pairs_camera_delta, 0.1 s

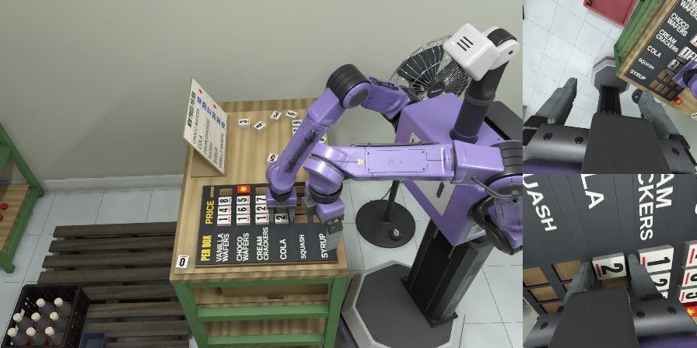R 66 142 1500, 5 66 75, -100 4 3, 54. L 137 120 1034, 5 66 75, -35 -69 63, 94. Base. Camera 1262, -5 -66 -75

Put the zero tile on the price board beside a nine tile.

R: position x=+0 y=-5 z=-3 rotation rx=+0.1 ry=-0.1 rz=+0.1 | L: position x=+0 y=+0 z=+0 | base forward=+0 left=+0 turn_left=+0.0
